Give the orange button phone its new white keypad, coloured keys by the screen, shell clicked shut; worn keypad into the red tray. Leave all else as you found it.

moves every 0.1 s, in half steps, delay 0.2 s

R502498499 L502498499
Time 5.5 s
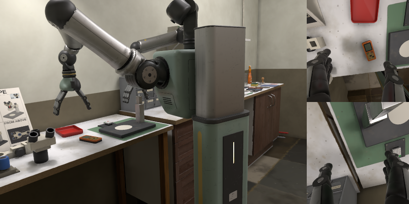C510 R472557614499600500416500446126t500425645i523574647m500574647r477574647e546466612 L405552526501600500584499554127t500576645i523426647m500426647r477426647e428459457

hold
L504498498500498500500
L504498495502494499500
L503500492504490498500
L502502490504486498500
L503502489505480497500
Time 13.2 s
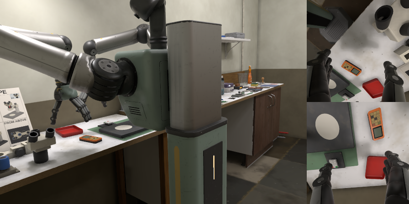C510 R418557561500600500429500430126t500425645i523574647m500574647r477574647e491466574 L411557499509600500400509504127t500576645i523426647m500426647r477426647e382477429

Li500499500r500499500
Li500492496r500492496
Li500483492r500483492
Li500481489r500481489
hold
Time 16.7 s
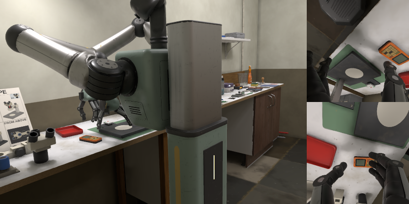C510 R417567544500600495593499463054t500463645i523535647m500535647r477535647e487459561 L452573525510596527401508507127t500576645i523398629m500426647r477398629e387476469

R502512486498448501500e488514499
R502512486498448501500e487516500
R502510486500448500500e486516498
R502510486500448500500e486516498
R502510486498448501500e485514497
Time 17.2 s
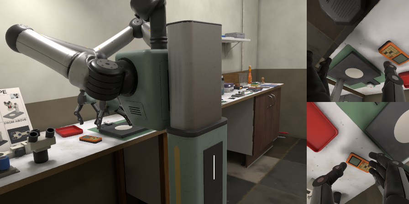C510 R417571541502600495599499512055t500463645i523535647m500535647r477535647e485461559 L452573525510596527401508507127t500576645i523398629m500426647r477398629e387477469

R501510484498448501500e486514496
R502512486500448500500e485516492
R502512486499448498500e484518495
R502510486499450498500e484520499
R502508487500456500500e486514496
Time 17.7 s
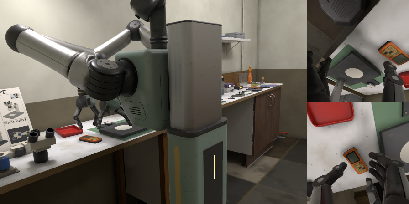C510 R417574537504600495585499553055t500463645i523535647m500535647r477535647e481464558 L452573525510596527401508507127t500576645i523398629m500426647r477398629e387477469

R502506490500464500500e491508491
R503504494500476500500e493506495
R503502496500486500500
hold
hold
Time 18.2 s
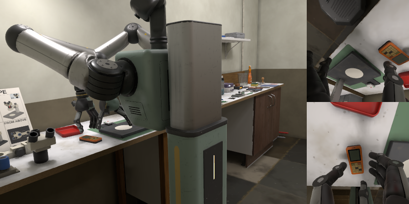C510 R417577534506600498556498583055t500463645i523535647m500535647r477535647e478467556 L452573525510596527401508507127t500576645i523398629m500426647r477398629e387477469

hold
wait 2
R504496500 L504498500
R506496499
hold
hold
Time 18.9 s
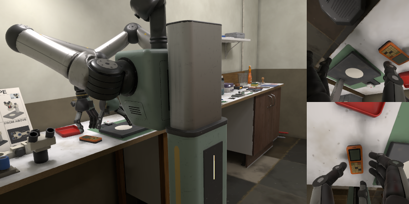C510 R417576534507600498553498585055t500463645i523535647m500535647r477535647e478467556 L452573525510596527401508507127t500576645i523398629m500426647r477398629e387476469

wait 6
R500504500 L496506500
R497510499 L486516498
R495516496 L476526497
R495520494e487528509 L471530497
R495522496e487532514 L477528499
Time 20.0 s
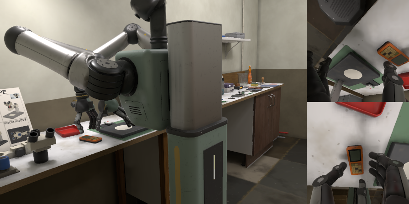C510 R416578534507600498554498584055t500463645i523535647m500535647r477535647e478468556 L449575525510596527401508507127t500576645i523398629m500426647r477398629e386478469

R500524500e488530511 L484526499498500501500
R502526499 L493520499
R502526499e489530510 L500516500
R502520499e491530514 L503510501
R503514501t500502500i500498500m500498500r500498500 L503508501
